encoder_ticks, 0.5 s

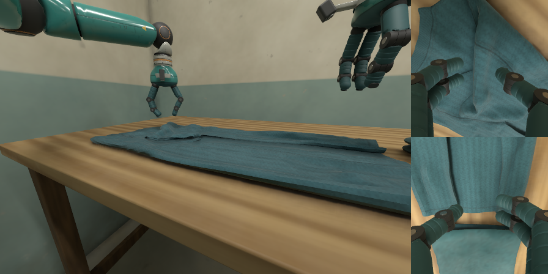R joints 129 44 -71 84 -78 100 -120, 534 -25 149, 0 0 -100, 98 18 0, 40, tips 0 -29 146, 12 28 147, -12 28 147. L joints 85 97 -47 93 -81 94 -28, 504 456 73, 0 1 -100, 66 -76 -1, 39, tips 0 29 146, 12 -28 147, -12 -28 147. Torso joints 325. Base. Head 34 15. Camera 165 53 114, 80 55 -26, 57 -82 0
3520,2548,1245,3002,1159,3191,683,40,0,-29,146,12,28,147,-12,28,147,3017,3157,1511,3111,1121,3112,1728,39,0,29,146,12,-28,147,-12,-28,147,325,0,0,2048,2440,2218

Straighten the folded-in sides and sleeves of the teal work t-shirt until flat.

3520,2548,1245,3002,1158,3191,683,41,0,-30,145,12,28,146,-12,28,146,3003,3155,1508,3120,1118,3095,1690,40,0,29,146,12,-27,147,-12,-28,147,325,0,0,2048,2440,2218
